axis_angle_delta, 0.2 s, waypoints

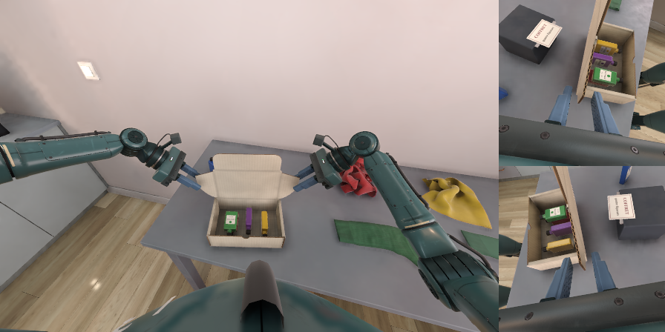R 501 -128 154, 0 69 -72, 100 1 2, 30. L 494 187 152, 3 -70 -72, -100 -2 -1, 30. Base. Head 3 42. Camera 113 4 570, 74 4 -67, 5 -100 0

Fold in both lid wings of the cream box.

right position: 0.0 1.1 -1.1; rotation: -0.40 -0.46 -0.79 0.1
left position: 0.0 -1.1 -1.1; rotation: -0.02 0.02 1.00 0.5
base: 0.0 0.0 0.0
head: 0.1 0.0
